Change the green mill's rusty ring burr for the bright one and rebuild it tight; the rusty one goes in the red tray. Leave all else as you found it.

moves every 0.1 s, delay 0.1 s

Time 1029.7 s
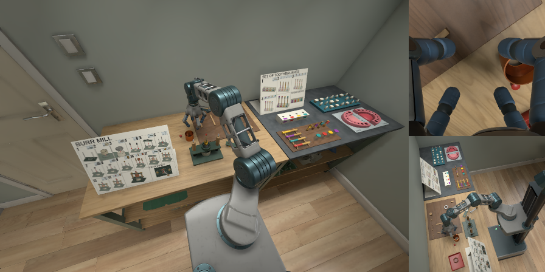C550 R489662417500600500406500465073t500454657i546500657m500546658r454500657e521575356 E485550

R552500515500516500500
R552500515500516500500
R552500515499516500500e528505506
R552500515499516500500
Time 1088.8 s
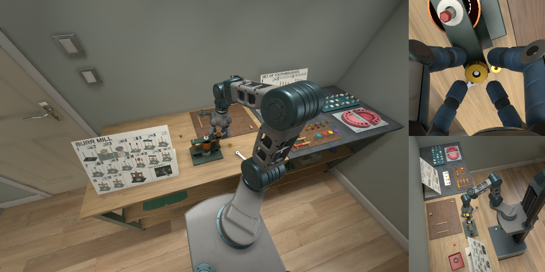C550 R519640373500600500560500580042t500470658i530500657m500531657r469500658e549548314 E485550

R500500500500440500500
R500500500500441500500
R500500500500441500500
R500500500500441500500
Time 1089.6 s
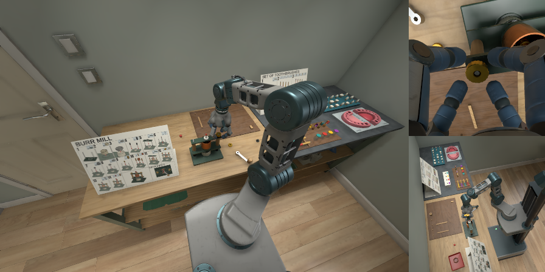C550 R519640373500600500411500545042t500470658i531500657m500531657r469500658e551549314 E485550

R500500500500441500500
R501500500500441500500
R500500500500440500500
R499500500501440500500
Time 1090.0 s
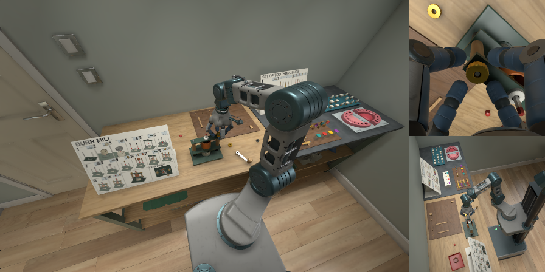C550 R520640373500600500408500461042t500470658i531500657m500531657r469500658e551549315 E485550

R500500500501441500500
R500499500500441500500
R500500500500440500500
R500500500500440500500
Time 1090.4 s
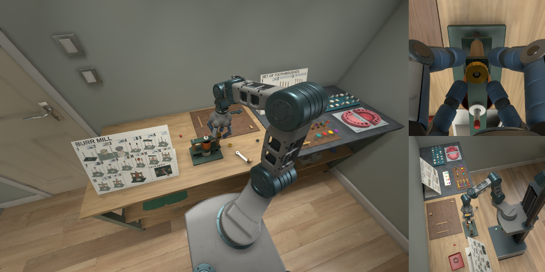C550 R519640373500600500471500404042t500470658i531500657m500531657r469500658e552549315 E485550

R500500499500454500500
R500500500500477500500
hold
hold
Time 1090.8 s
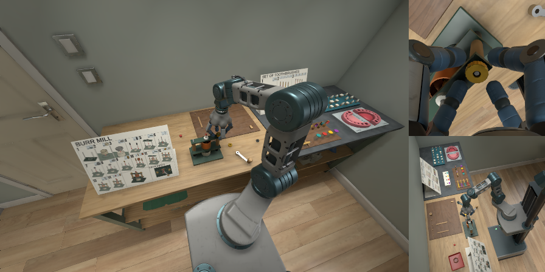C550 R519640373500600500523500403042t500470658i531500657m500531657r469500658e552549315 E485550

hold
hold
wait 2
R500501500
hold
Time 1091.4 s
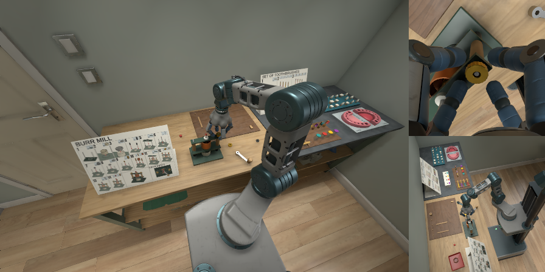C550 R519640373500600500523500403042t500470658i531500657m500531657r469500658e552549315 E485550

hold
hold
R500500500500501500500t500512500i489500500m500489500r513500500
R500500500500502500500
R500500500500503500500t500511499i488500500m500489500r512500499
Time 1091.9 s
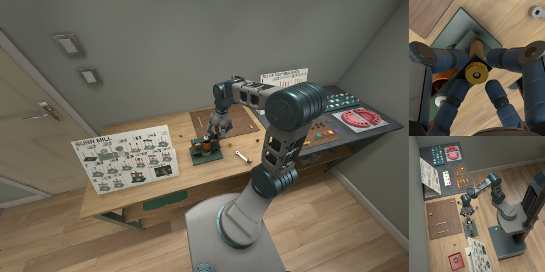C550 R519640373500600500522500402027t500478658i523500657m500524657r477500658e552549315 E485550

R500499500500508500500t500501499i495500500m500495500r501500499
R500500500500527500500t500504498i497500498m500496498r506500497
R500500500500547500500t500508496i491500495m500491495r513500494
R500500500500557500500t500511495i486500493m500486493r518500492
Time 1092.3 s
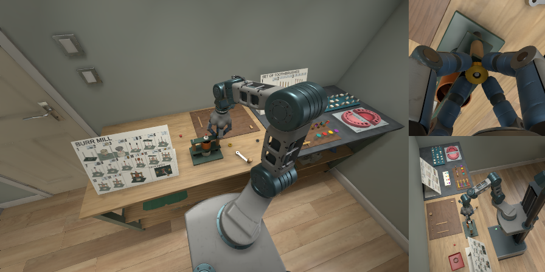C550 R519640373500600500484500401024t500479658i521500658m500522658r478500658e552549315 E485550

R500500500500559500500t500511495i485500492m500485492r518500491e502501500
R500500500500560500500
R500499500500560500500r517500492
R500499500500560500500i486500493
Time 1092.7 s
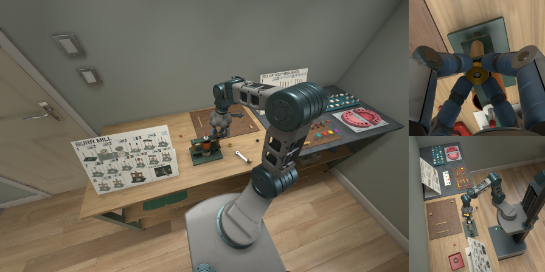C550 R519641373500600500414500448023t500480657i521500657m500522657r479500658e552549314 E485550

R500499500500560500500
R500499500500560500500
R500499500499559500500
R500499500499559500500
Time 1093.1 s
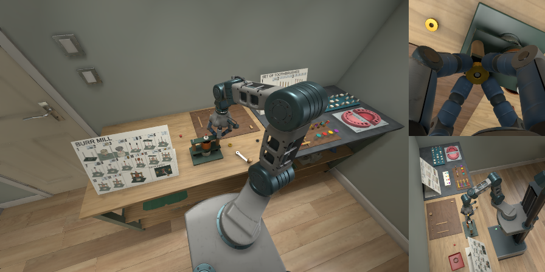C550 R520641373500600500405500532023t500480657i521500657m500522657r479500658e551549314 E485550

R500499501500560500500
R500499501500560500500
R500499501500559500500
R500499501500559500500e501500500
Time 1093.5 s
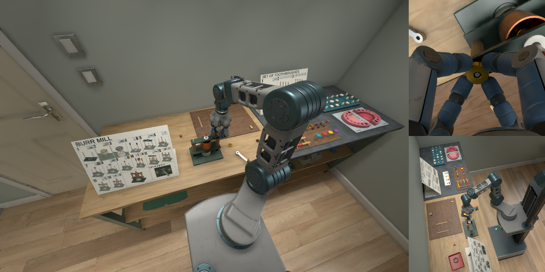C550 R520641373500600500464500593023t500480657i521500657m500521657r480500658e550548314 E485550

R500499501500560500500
R500499501500560500500
R500499501500560500500
R500499501501560500500
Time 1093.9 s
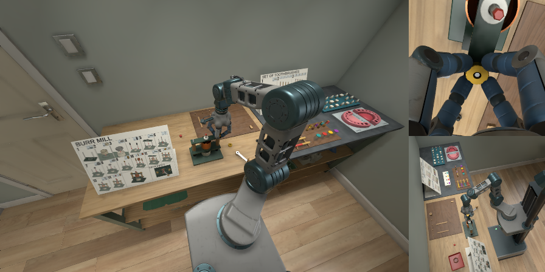C550 R519641373500600499538500592023t500480657i521500657m500521657r479500658e549548314 E485550

R501499501501560500500
R501499501500560500500
R501499501500559500500
R501499501500559500500e499500499
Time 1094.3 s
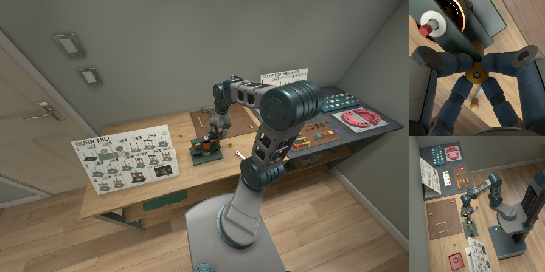C550 R519641373500600500595500530023t500480657i521500657m500521657r479500658e548548314 E485550

R501499501501560500500
R501499500501560500500
R501499500500556500500
R500499501500536500500m500487494
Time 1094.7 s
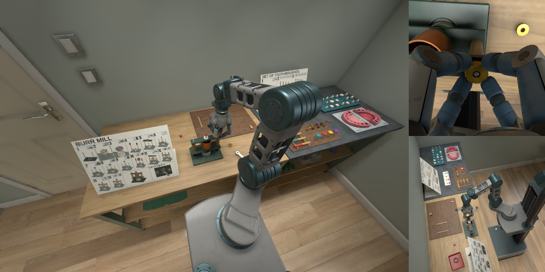C550 R520641373500600500585500447023t500477658i521500657m500519656r477500659e547547313 E485550

Rm500494497r520499490
Rt500517493m500492496
R498501503501501500500i486500493m500488494r516500492
Rt500511496i489500495m500490495r512500494
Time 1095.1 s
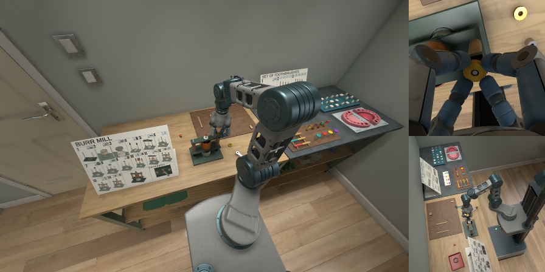C550 R520640373500600499571500430023t500476659i520500657m500518655r480500658e545547313 E485550

R498500503501499500500t500504499i496500499m500497499r504500499
R498500503501498500500t500499500i501500500m500501500r499500500
R498501503501496500500t500497500i503500500m500503500r497500500
R498501502500491500500t500495499i505500499m500505499r496500499
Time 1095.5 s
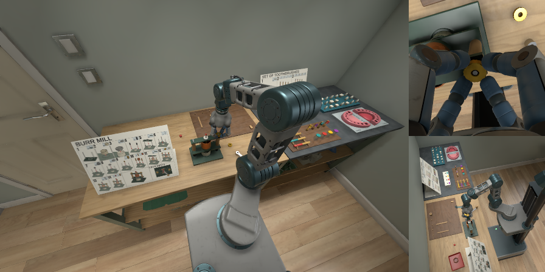C550 R520640373500600500573500431027t500475659i522500657m500521656r477500659e545547312 E485550

R499501501500472500500t500493499i510500499m500510500r490500498
R500500500500453500500t500496499i507500500m500511501r492500499
R500500500500443500500m500507502r495500500
R500500500500440500500i501500501m500502501r499500500
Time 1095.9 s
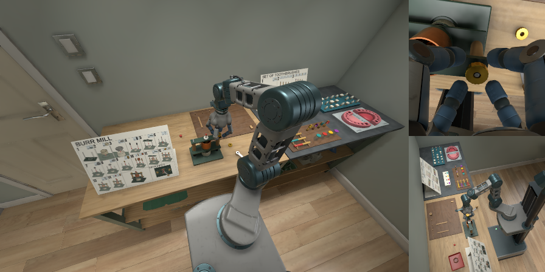C550 R519640374500600500599500483043t500469658i530500657m500531657r469500657e546547313 E485550

R500500500500440500500m500499501e508501503
R500500500500441500500
R501500500500441500500
R499500500500440501500
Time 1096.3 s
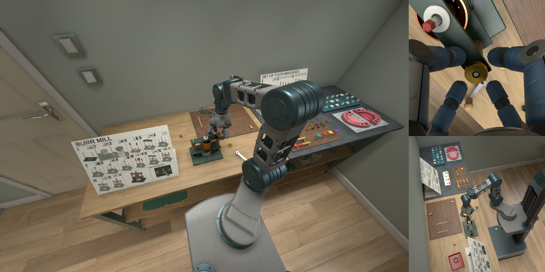C550 R519641374500600500583499556043t500469658i531500658m500531657r469500657e548548314 E485550

R499500500500440500500
R501500500500441500500
R500500500500441500500
R500500500500441500500
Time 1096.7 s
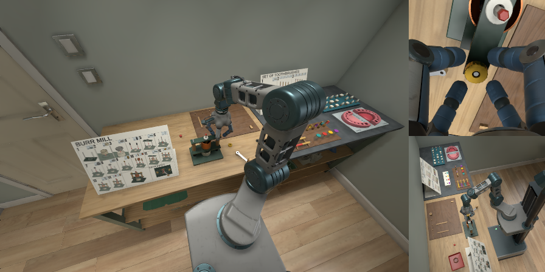C550 R519641374500600500510500599043t500469658i531500658m500530658r469500657e550548314 E485550

R500500500500441500500
R500500500500440500500
R500500500500440500500
R500500500500441499500
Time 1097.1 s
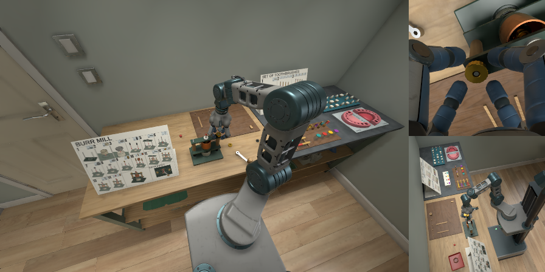C550 R519641374499600500423500564043t500469658i531500658m500530658r469500657e551548314 E485550

R500500500500441499500
R500500500500440500500
R500500500500440500500
R500500500500441500500
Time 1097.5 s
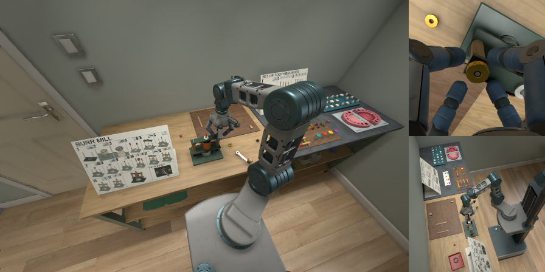C550 R520641374500600500400500493043t500469658i531500658m500530658r469500657e551549315 E485550

R499500500500441500500
R500500500501441500500
R500500499501441500500
R500500499500440500500
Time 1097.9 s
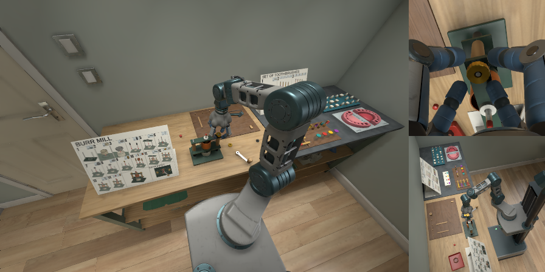C550 R519641374500600500450500413043t500469658i531500658m500530658r469500657e551549315 E485550

R500500500500440500500
R500500500500445500500
R500499500500465500500
R500499500500487500500
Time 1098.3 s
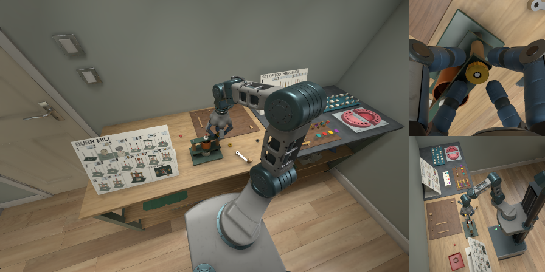C550 R519641373500600500522500402043t500469658i531500658m500530658r469500657e551549315 E485550

hold
hold
R500500500500500500500t500512500i488500500m500488500r511500500
Rr512500500
Rt500512500i488500500m500489500r512500500
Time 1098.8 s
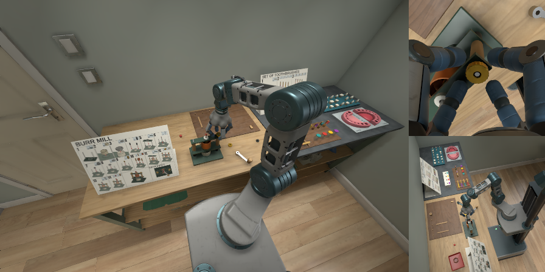C550 R519641373500600500523500403037t500472658i528500658m500528658r471500657e552549315 E485550

Rt500503500i499500500m500499500r505500500
Rt500504498i495500497m500494497r503500498
R500501500t500507496i488500494m500488494r509500495
Rt500511494i483500491m500482491r514500492
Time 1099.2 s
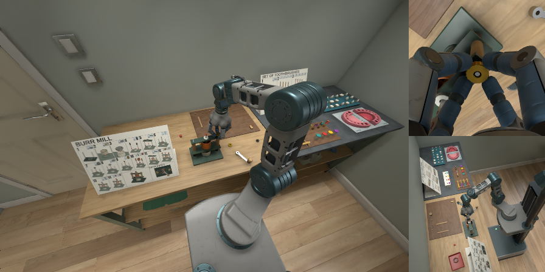C550 R519640373500600500523500403024t500479658i522500658m500522658r479500658e552549315 E485550

Rr515500492
R500500500500513500500i484500492e503502500
R500500500500537500500r514500493
R500500500500554500500
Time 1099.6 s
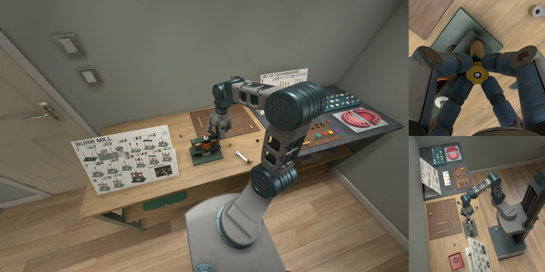C550 R519641373500600500509500400022t500480657i521500657m500521658r479500657e552550315 E485550

R500500500500559500500
R500499500500560500500
R500500500500560500500
R500500500500560500500
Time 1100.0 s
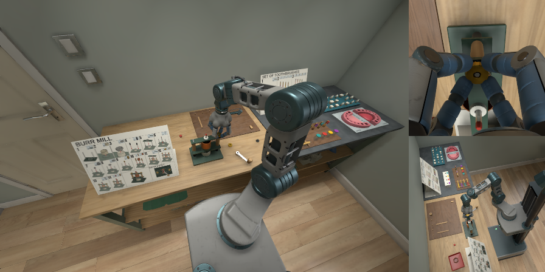C550 R519641373500600500439500421022t500480657i521500657m500521658r479500657e552549315 E485550

R499499500500560500500
R499499500500560500500
R499500501500560500500
R499500501500560500500
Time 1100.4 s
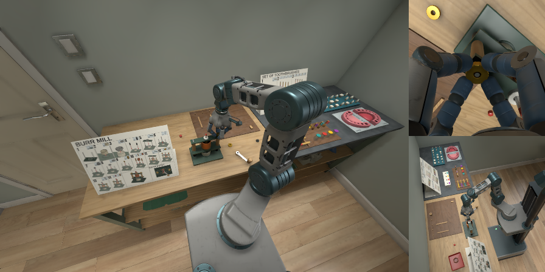C550 R519641373500600500400500507022t500480657i521500657m500521658r479500657e551549314 E485550

R499499501500560500500e500501501
R500499501500561500500
R500499501500561500500
R499499501500560500500
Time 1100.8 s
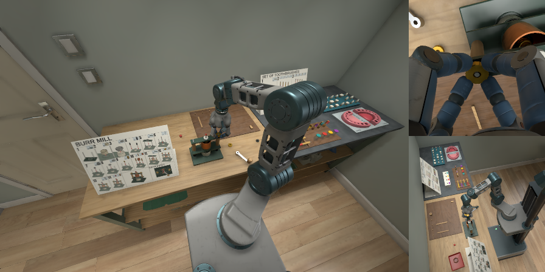C550 R519641373500600500434500575022t500480657i521500658m500521658r480500657e551549314 E485550

R500499501500560500500
R500499501500560500500
R500499501500560500500
R500499501500560500500
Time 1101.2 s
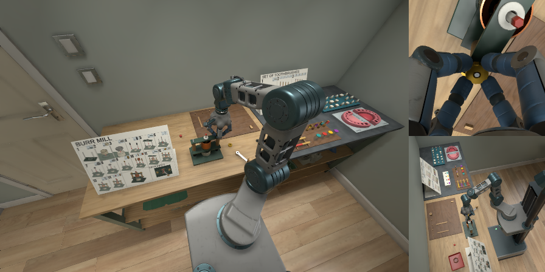C550 R519641373500600500526500597022t500480657i521500657m500521658r479500657e549548314 E485550

R500499501500561500500e500500499
R500499501500561500500
R500499501501561500500
R500499501500561500500
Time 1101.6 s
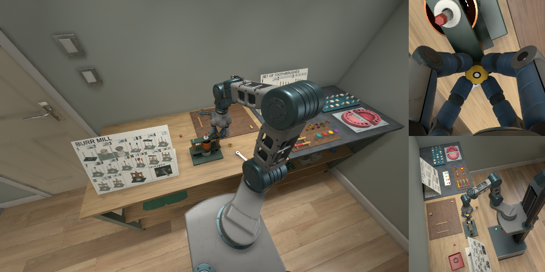C550 R519641373500600500591500541022t500480657i521500657m500521658r479500657e548548314 E485550

R500499501500560500500
R500499501500561500500
R500499500500561500500e497499498
R500499499500548500500i487500494r517500492
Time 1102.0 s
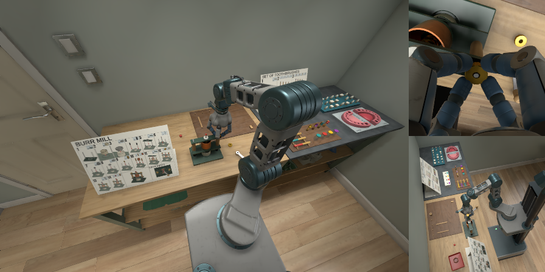C550 R519641374500600500590500456022t500480657i519500657m500521658r478500657e546547313 E485550

R500500499500524499500
R499500500500507499500
hold
R500500500500501500500
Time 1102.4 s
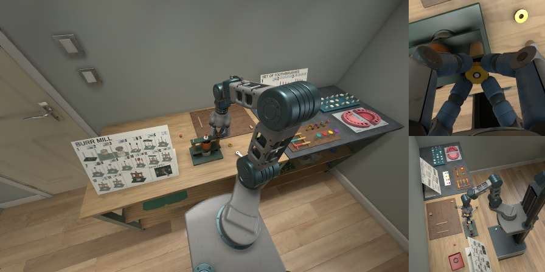C550 R519641374500600500572500431022t500480657i520500657m500521658r479500657e546547313 E485550

hold
R500499500t500505498i493500497m500491497r508500497
Rt500500501i499500500m500501500r499500500
R500499500t500498500i502500500m500502500r498500500
Rt500496500i504500500m500504500r496500500
R500494500t500489499i511500499m500509499r490500499
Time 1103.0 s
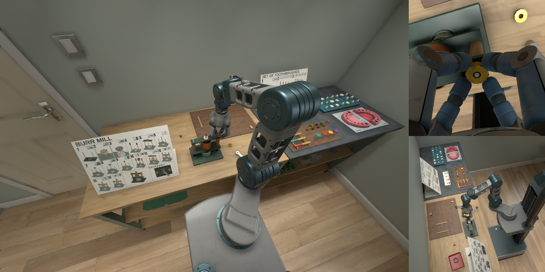C550 R519640374500600500572500430027t500478658i522500658m500524658r476500658e546547313 E485550

R500485500t500479499i521500499m500519499r480500499
R500475500500490500500t500483500i517500500r484500500
R500468500500472500500
R504462501500457500500m500504500
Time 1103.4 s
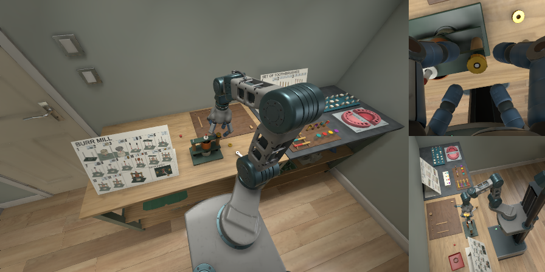C550 R519633374500600500578500438063t500459657i540500657m500540657r459500657e547547311 E485550

R509459504500449500500
R519467509499445500500
R531484515499444499500
R537504517499444500500
